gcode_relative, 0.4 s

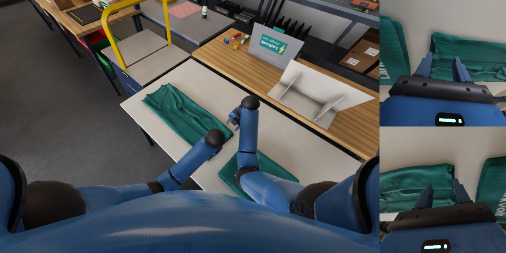R 527 -250 116, 9 9 -99, -70 -71 -12, 50. L 382 -103 116, 19 -1 -98, 70 71 12, 50. Base. Head 0 60. Camera 97 0 846, 50 0 -87, 0 -100 0

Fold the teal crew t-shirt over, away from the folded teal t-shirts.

T1 G91 G1 X0.2 Y0.1 Z-30.4
T2 G91 G1 X0.2 Y-0.1 Z-30.0
